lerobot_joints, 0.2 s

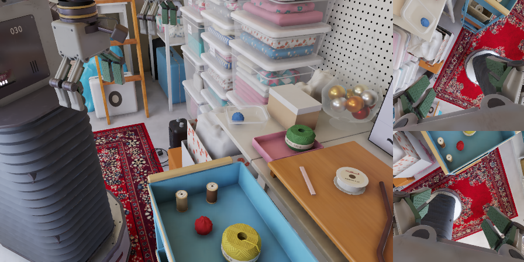R joints 120 38 -96 102 -64 97 -115, 496 -103 344, 0 0 -100, 0 -100 0, 112. L joints -8 122 33 119 129 -92 42, 412 296 365, 0 0 -100, 0 -100 0, 112. Torso joints 224. Camera 911 -508 620, -35 75 -56, 91 42 0
{"right_j1.pos": 120.2, "right_j2.pos": 37.9, "right_j3.pos": -96.1, "right_j4.pos": 102.1, "right_j5.pos": -64.1, "right_j6.pos": 97.3, "right_j7.pos": -115.3, "right_grip.pos": 100, "left_j1.pos": -8.4, "left_j2.pos": 122.1, "left_j3.pos": 33.5, "left_j4.pos": 119.2, "left_j5.pos": 128.7, "left_j6.pos": -92.3, "left_j7.pos": 42.1, "left_grip.pos": 100, "t1.pos": 224.3}

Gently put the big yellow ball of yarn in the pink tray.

{"right_j1.pos": 120.2, "right_j2.pos": 37.8, "right_j3.pos": -96.1, "right_j4.pos": 102.2, "right_j5.pos": -64.0, "right_j6.pos": 97.3, "right_j7.pos": -115.2, "right_grip.pos": 100, "left_j1.pos": -8.3, "left_j2.pos": 122.1, "left_j3.pos": 33.4, "left_j4.pos": 119.2, "left_j5.pos": 128.7, "left_j6.pos": -92.3, "left_j7.pos": 42.1, "left_grip.pos": 100, "t1.pos": 224.3}
